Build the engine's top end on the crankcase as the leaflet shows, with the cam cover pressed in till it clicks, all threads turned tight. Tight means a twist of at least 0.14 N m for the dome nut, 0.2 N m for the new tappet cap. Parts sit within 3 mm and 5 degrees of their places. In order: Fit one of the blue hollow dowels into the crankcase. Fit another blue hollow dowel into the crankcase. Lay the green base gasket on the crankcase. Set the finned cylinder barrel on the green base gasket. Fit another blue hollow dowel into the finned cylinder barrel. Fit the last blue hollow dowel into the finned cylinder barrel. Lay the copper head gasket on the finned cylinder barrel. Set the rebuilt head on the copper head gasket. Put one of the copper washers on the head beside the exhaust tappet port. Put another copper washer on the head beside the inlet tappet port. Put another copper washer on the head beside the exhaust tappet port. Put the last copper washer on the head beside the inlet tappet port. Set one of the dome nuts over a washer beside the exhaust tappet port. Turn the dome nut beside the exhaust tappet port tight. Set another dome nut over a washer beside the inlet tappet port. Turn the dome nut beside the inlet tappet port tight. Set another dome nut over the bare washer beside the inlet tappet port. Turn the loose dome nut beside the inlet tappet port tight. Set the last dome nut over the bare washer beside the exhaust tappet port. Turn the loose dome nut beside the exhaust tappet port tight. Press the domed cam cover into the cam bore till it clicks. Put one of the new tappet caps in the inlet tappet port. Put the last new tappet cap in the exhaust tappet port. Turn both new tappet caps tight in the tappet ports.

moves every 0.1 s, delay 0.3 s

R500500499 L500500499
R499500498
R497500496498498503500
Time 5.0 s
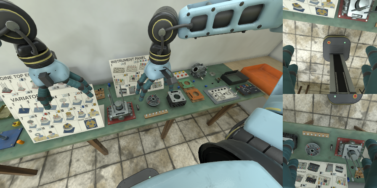C549 R510574323500600500407500462112t519434631i519566631m481566631r481434631e582507300 L435569311500600500593500538112t519566631i519434631m481434631r481566631e388525251 E477549

R492500492496494507500e503503501
R485501488493490512500e505505501
R478500483491486518500e506506501
R471497480489483525500e509509501 L500499498
R465491479490481531500e513512501
R460483480492481538500e515515502
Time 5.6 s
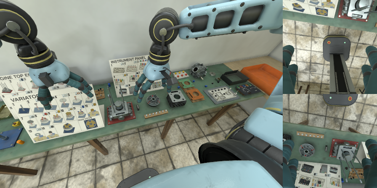C549 R506575320491599494411489455112t519434631i519566631m481566631r481434631e584508300 L435569311500600500593500538112t519566631i519434631m481434631r481566631e388525251 E477549

R456474485495482544500e517518502
R455465493499486550500e518520501
R458457505505493553500e520523500
R465451520511501553500e521525499
R475450537517511550500e521527498
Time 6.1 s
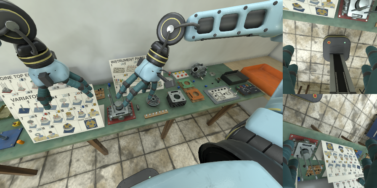C549 R490570312452584475440448439112t519434631i519566631m481566631r481434631e588513300 L435569311500600500593500538112t519566631i519434631m481434631r481566631e388525251 E477549

R488455553521521544500e521529497
R502466567523530535500e520531497
R518483575523537523500e520532495
R533504578521542509500e519533494
R545525573516543494500e517532493
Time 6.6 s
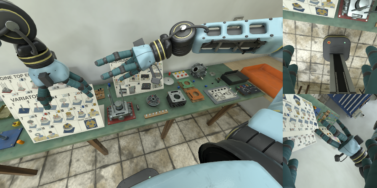C549 R475548323406532489487434426112t519434631i519566631m481566631r481434631e597522300 L435569311500600500593500538112t519566631i519434631m481434631r481566631e388525251 E477549

R556543564510541481500e516532492
R565557553501538470500e513529492
R571559538492533464500e510524492
R572552522484528463500e508517493
R569541506479522465500
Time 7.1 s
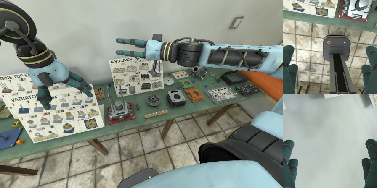C549 R492553360419519555443458430112t519434631i519566631m481566631r481434631e606539296 L435569311500600500593500538112t519566631i519434631m481434631r481566631e388525251 E477549

R562532491476515468500
R554525479475509472500
R546520471475504475500
R539515467476500479500
R531510467478498483500
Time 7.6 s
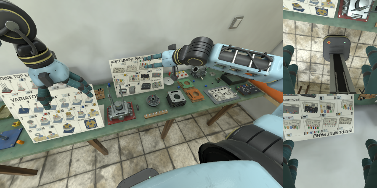C549 R520573368459562567410482461112t519434631i519566631m481566631r481434631e609546293 L435569311500600500593500538112t519566631i519434631m481434631r481566631e388525251 E477549

R524506470481496487500
R518503476485496490500
R512502483490497493500
hold
R502500495497500498500
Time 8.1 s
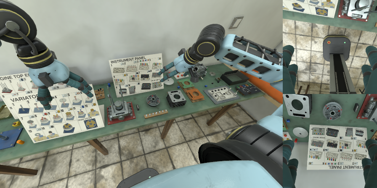C549 R537581354482590541407497465112t519434631i519566631m481566631r481434631e610549291 L435569311500600500593500538112t519566631i519434631m481434631r481566631e388525251 E477549

hold
hold
hold
hold
hold
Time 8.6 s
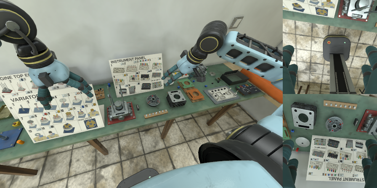C549 R541581350487594531407499462112t519434631i519566631m481566631r481434631e610548291 L435569311500600500593500538112t519566631i519434631m481434631r481566631e388525251 E477549

R499498497
hold
hold
R500499498
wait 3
L502501498500500497500
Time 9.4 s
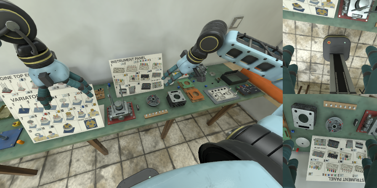C549 R541581350487594531407500462112t519434631i519566631m481566631r481434631e610548291 L435569311500600500593500538112t519566631i519434631m481434631r481566631e388525251 E477549

L508505496499500491500
L516508494498499482500
L524510492497497471500e486520491
L531507491496493461500e481526484
L535499492496489452500e478532478
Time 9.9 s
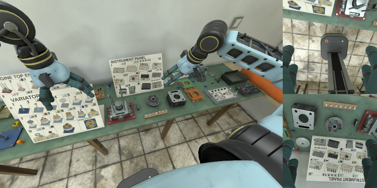C549 R541581350487594531407500462112t519434631i519566631m481566631r481434631e610548291 L437570310506600499592494538112t519566631i519434631m481434631r481566631e387526251 E477549

L534486496496483444500e476538471
L527469504495475438500e477539465
L513453516495467436500e479536458
L495440528494460436500e484530458
L477432538493455439500e489520460
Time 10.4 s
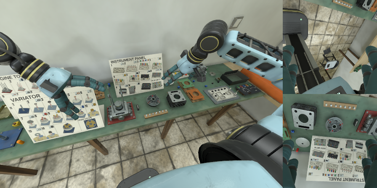C549 R541581350487594531407499462112t519434631i519566631m481566631r481434631e610548291 L453569308566575500564443552112t519566631i519434631m481434631r481566631e379538244 E477549

L462430544490453444500e492511464
L452435545486452450500e496501472
L448448541482453455500e497494476
L447467533476454461500
L446491522470455467500e500490484
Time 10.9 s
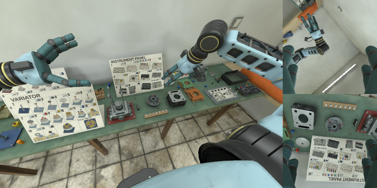C549 R541581350487594531407500462112t519434631i519566631m481566631r481434631e610548292 L448539324587500550461437567112t519566631i519434631m481434631r481566631e373548227 E477549

L445515510465457473500e500492484
L443539496460459479500e500494483
L440557480457462485500e500497480
L438567463454465490500
L439571449453469494500
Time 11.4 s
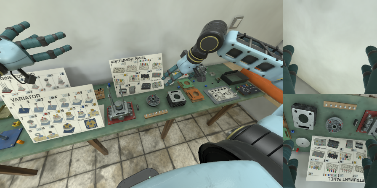C549 R541581350487594531407500462112t519434631i519566631m481566631r481434631e610548291 L423532337531499595405496531112t519566631i519434631m481434631r481566631e372544218 E477549

L444568437453475496500
L451562430455480497500
L461553427458485497500
L472542430462489497500
L481532437467493496500
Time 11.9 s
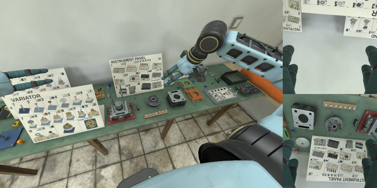C549 R541581350487594531407500462112t519434631i519566631m481566631r481434631e610548292 L395563318490560580403512479112t519566631i519434631m481434631r481566631e372545207 E477549

L488523448473495496500
L492515461480497496500
L496509474487498497500
hold
L500501494497500500500
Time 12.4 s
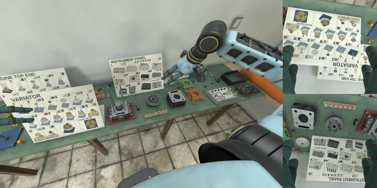C549 R541581350487594531407500462112t519434631i519566631m481566631r481434631e610548292 L384580290486591540407502463112t519566631i519434631m481434631r481566631e374548197 E477549

L500500498
L500500499499500500500
hold
E501500
E515500
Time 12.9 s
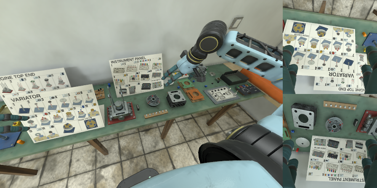C549 R541581350487594531407500462112t519434631i519566631m481566631r481434631e610548292 L383581286487594532407500462112t519566631i519434631m481434631r481566631e374549196 E477549

E542500
E576500
E607500
E628499
E636499
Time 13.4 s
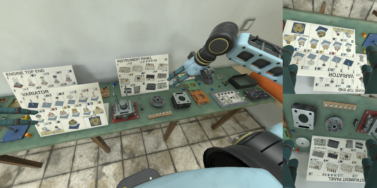C549 R552581345490594532404500471112t519434631i519566631m481566631r481434631e615548281 L389581296490594533404500471112t519566631i519434631m481434631r481566631e371549208 E483549

E628499
E605500
E570500
hold
hold
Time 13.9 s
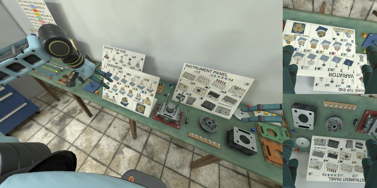C549 R609581287512594532407500537112t519434631i519566631m481566631r481434631e619548197 L451582349512594532407500536112t519566631i519434631m481434631r481566631e382549290 E521549

hold
hold
hold
hold
L499499499t500499500i500501500m500501500r500499500
L496499498499497500500t500488500i500512500m500512500r500488500
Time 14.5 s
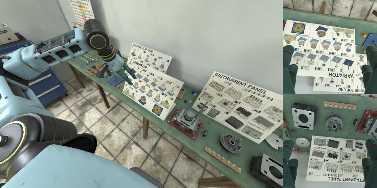C549 R617581266518594529415500553112t519434631i519566631m481566631r481434631e611548175 L473582355518594529415500552112t519566631i519434631m481434631r481566631e395549310 E531549

L491499497497494500500
L483499496493489500500t500489500i500511500m500511500r500489500
L475499495490483500500t500491499i500510499m500510499r500490499
L466499493487476500500t500490501i500515502m500515502r500485502
L459499492486471501500t500497500i500503500m500503500r500497500
L455499491485468502500t500489500i500517500m500517500r500484500
L455499490485467504500t500501500i500498499m500498499r500502499
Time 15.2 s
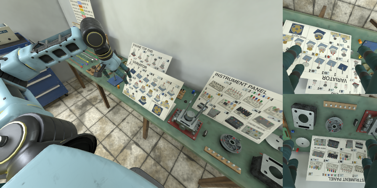C549 R617581266518594529415500553112t519434631i519566631m481566631r481434631e611548175 L468581354515596524409504542089t519552631i519447631m481447631r481553631e393549308 E531549

L459498491486470505500r500503499
L466499493489475505500r500507499
L475499495492482504500t500503499
L483500496495487503500
L491499497
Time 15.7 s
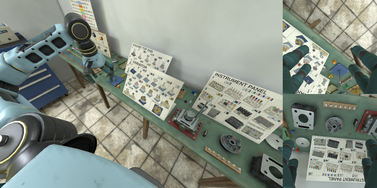C549 R617581266518594529415500553112t519434631i519566631m481566631r481434631e611548176 L447581350504600506400504491075t519547632i519455632m481455632r481545632e389552302 E531549

L496499498
hold
hold
hold
hold
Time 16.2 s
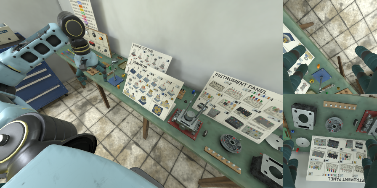C549 R617581266518594529415500553112t519434631i519566631m481566631r481434631e611548176 L442581349500600500403500476079t519548631i519453631m481453631r481548631e388552300 E531549

Le501503501
L499500498
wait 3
B500501498
L500499499 B500502494
B499505487
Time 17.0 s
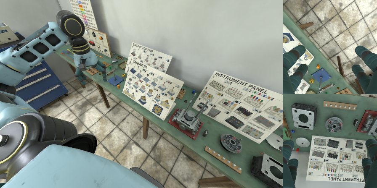C549 R617580266518594529415500553112t519434631i519566631m481566631r481434631e611547176 L441580349500600500403500476079t519548631i519453631m481453631r481548631e388552301 E531549

B499508479
B499511472
B498514466
B498516459
B498519452
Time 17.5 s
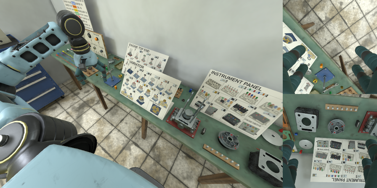C549 R617581266518594529415500553112t519434631i519566631m481566631r481434631e611547177 L441580349500600500403500476079t519548631i519453631m481453631r481548631e388552300 E531549

B498521447
B498523442
L499500499 B498525436
B498527431
B498529428
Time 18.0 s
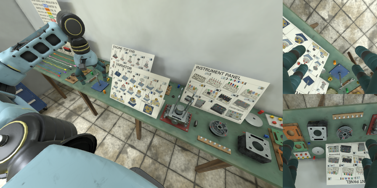C549 R617580266518594529415500553112t519434631i519566631m481566631r481434631e613547178 L441580349500600500403500476079t519548631i519453631m481453631r481548631e388552298 E531549

B498530424
B498531421
B498532419
B498533417
B498533415
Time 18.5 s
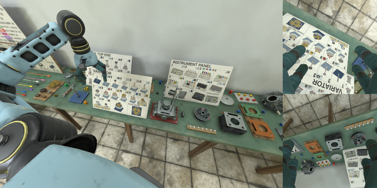C549 R617580266518594529415500553112t519434631i519566631m481566631r481434631e614547179 L442580349500600500403500476079t519548631i519453631m481453631r481548631e388552297 E531549

B498533415
B498533415
B497533416
B497533417
B498532419
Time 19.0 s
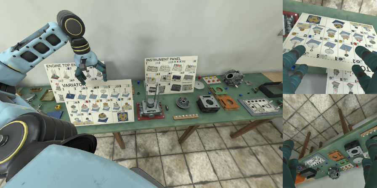C549 R617580266518594529415500553112t519434631i519566631m481566631r481434631e614547179 L442580349500600500403500476079t519548631i519453631m481453631r481548631e388552297 E531549

B498531422
B498529425
B498528428
B498527432
B498525437
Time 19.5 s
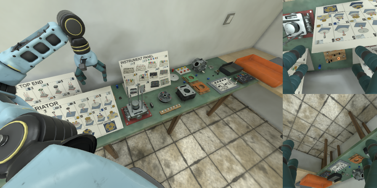C549 R617580266518594529415500553112t519434631i519566631m481566631r481434631e614547179 L442580349500600500403500476079t519548631i519453631m481453631r481548631e388552297 E531549

B498523442
B498520448
B498518454
B499516460
B499513466
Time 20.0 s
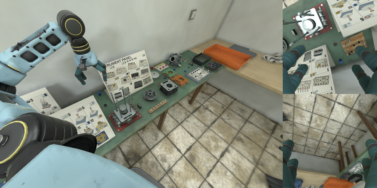C549 R617580266518594529415500553112t519434631i519566631m481566631r481434631e613547178 L442580349500600500403500476079t519548631i519453631m481453631r481548631e388552298 E531549

B499510473
B499508481
B499505488
hold
hold
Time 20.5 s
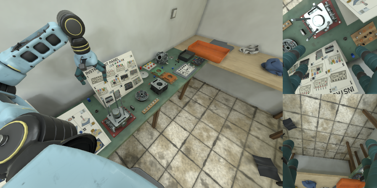C549 R617580266518594529415500553112t519434631i519566631m481566631r481434631e612547176 L442580349500600500403500476079t519548631i519453631m481453631r481548631e388552300 E531549

hold
hold
hold
hold
L495503498
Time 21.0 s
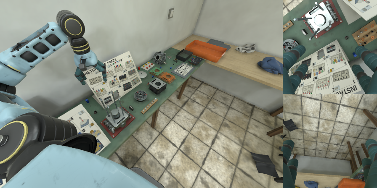C549 R617580266518594529415500553112t519434631i519566631m481566631r481434631e611547176 L441580349500600500403500476079t519548631i519453631m481453631r481548631e388552301 E531549

L490508496
L481516495
L472524493
L461533491
L453540489
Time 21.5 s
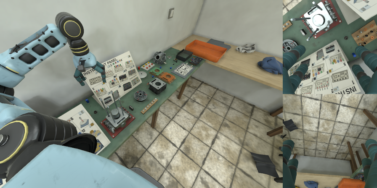C549 R617580266518594529415500553112t519434631i519566631m481566631r481434631e611547176 L439582348500600500403500477079t519548631i519453631m481453631r481548631e388552299 E531549

L447545488500499500500e488512451
L444547487
L443549486499500500500
L444549486
L447549485500499500500e499505465
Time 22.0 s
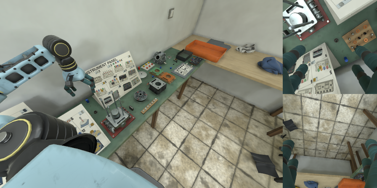C549 R617580266518594529415500553112t519434631i519566631m481566631r481434631e611547176 L421599345501600500403501476080t519548631i519453631m481453631r481548631e382556283 E531549

L451547484501498501500e501506471
L458542484e502507477
L467535485501498501500
L477526487501498501500
L486518490501498501500
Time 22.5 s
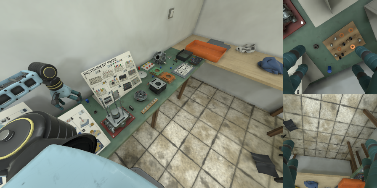C549 R617580266518594529415500553112t519434631i519566631m481566631r481434631e611547176 L397620339501600499403501475080t519548631i519453631m481453631r481548631e381559266 E531549

L493509494
L498503497500499501500
L500500499
hold
L500500500
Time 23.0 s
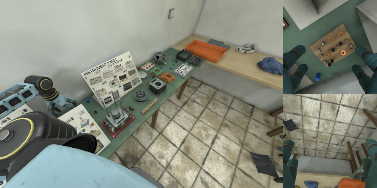C549 R617581266518594529415500553112t519434631i519566631m481566631r481434631e611547176 L389631335500600500404500473080t519548631i519453631m481453631r481548631e381561260 E531549

Lt500493500i500505500m500505500r500494500
L499501500500503501500t500487500i500511500m500511500r500488500
L498503501500507501500t500487500i500511500m500511500r500488500
L497506502500513502500t500487500i500511500m500511500r500488500
L496509504499518503500t500488500i500512500m500512500r500488500
L495513505498525505500t500488500i500512500m500512500r500488500e499499512
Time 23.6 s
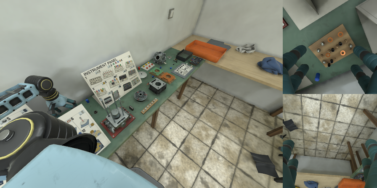C549 R617581266518594529415500553112t519434631i519566631m481566631r481434631e611547176 L389631335500600500404500473071t519543631i519456631m481456631r481544631e381560260 E531549

L494516506497531505500t500488500i500512500m500512500r500488500e499499515
L493518507496536506500t500493500i500513500m500513500r500488500e499498519
L492519507495538506500t500495500i500506500m500506500r500495500
L491519507494539506500t500497500i500506500m500506500r500495500
L492519507493539506500t500496499i500506498m500506498r500494498
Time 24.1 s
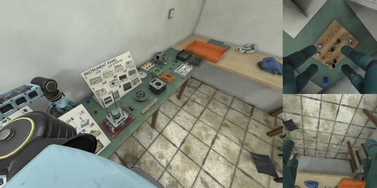C549 R617581266518594529415500553112t519434631i519566631m481566631r481434631e611547176 L387636337494600498400495504035t519524631i519473631m481473631r481527631e381560265 E531549

L492519507493539506500t500488496i500519493m500519493r500481493e501496522
L492519507492538505500t500496499i500508498m500508498r500493498e502498521
L492519506491537505500t500502501i500497501m500497501r500503501e503498522
L493518506491535504500e504498524
L494516505492530504500r500507503e504499520
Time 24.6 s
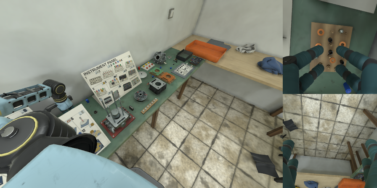C549 R617580266518594529415500553112t519434631i519566631m481566631r481434631e611547176 L383645340482598495425490565008t519513629i519488629m481488629r481512628e381556277 E531549

L495513504493525503500
L496509503495518502500
L498506501496512501500
L499503500498506501500
hold
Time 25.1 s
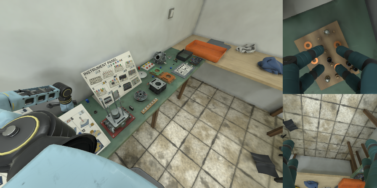C549 R617580266518594529415500553112t519434631i519566631m481566631r481434631e611547176 L379653343474596492464498593019t519518631i519482631m481482631r481518631e383556286 E531549

hold
L500499499
hold
L500500499
L500505499500501500500
L500511499
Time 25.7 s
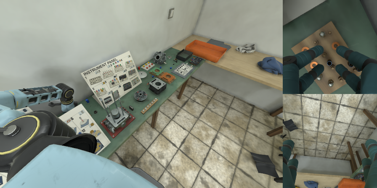C549 R617580266518594529415500553112t519434631i519566631m481566631r481434631e611547176 L379654343472596492472500596019t519518631i519482631m481482631r481518631e383556287 E531549

L500516499e505496517
L500519499e507495521
L500516499e506496517
L500511499e504498511
L500505499e503499507
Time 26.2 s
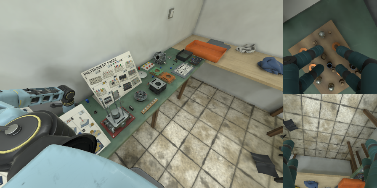C549 R617580266518594529415500553112t519434631i519566631m481566631r481434631e611547176 L379658344472596492472500596019t519518631i519482631m481482631r481518631e384556290 E531549

Le501499503
hold
hold
hold
L501500499
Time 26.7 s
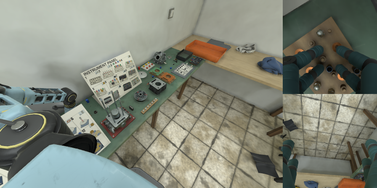C549 R617580266518594529415500553112t519434631i519566631m481566631r481434631e611547176 L379662344472596492472500596019t519518631i519482631m481482631r481518631e386554295 E531549

hold
L501500499
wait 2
Lt500496500i500504500m500504500r500495500
hold
Lt500496500i500504500m500504500r500494500
Lt500496500i500504500m500504500r500494500
Lt500496500i500504500m500504500r500494500
